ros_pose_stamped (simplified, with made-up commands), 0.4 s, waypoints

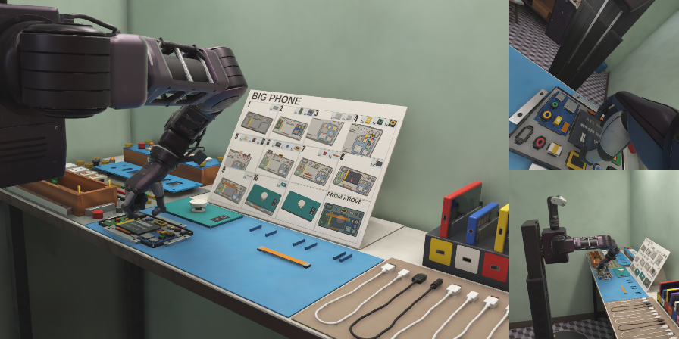R 384 117 26, -1 0 -100, -99 17 1, 17, tips 14 18 91, 14 60 92, 5 37 62, -9 34 55, -18 33 50. Base. Camera -247 -711 387, 74 63 -24, 65 -76 3
pose: {position: {x: 0.3843, y: 0.1172, z: 0.0256}, orientation: {x: 0.645, y: -0.764, z: -0.004, w: 0.004}}
gripper: {position: 0.0174}
thumb: {thumb_x: 0.0139, thumb_y: 0.0183, thumb_z: 0.0905}
index: {index_x: 0.0138, index_y: 0.0602, index_z: 0.0916}
middle: {middle_x: 0.0055, middle_y: 0.0365, middle_z: 0.0620}
ring: {ring_x: -0.0085, ring_y: 0.0342, ring_z: 0.0553}
little: {little_x: -0.0176, little_y: 0.0331, little_z: 0.0497}
base: {forward: 0.0000, left: 0.0000, turn_left: 0.000}

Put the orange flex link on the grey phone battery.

pose: {position: {x: 0.3947, y: 0.0865, z: 0.0303}, orientation: {x: 0.521, y: -0.853, z: 0.014, w: -0.008}}
gripper: {position: 0.0123}
thumb: {thumb_x: 0.0139, thumb_y: 0.0206, thumb_z: 0.0904}
index: {index_x: 0.0147, index_y: 0.0540, index_z: 0.0911}
middle: {middle_x: 0.0055, middle_y: 0.0365, middle_z: 0.0621}
ring: {ring_x: -0.0086, ring_y: 0.0341, ring_z: 0.0549}
little: {little_x: -0.0181, little_y: 0.0333, little_z: 0.0492}
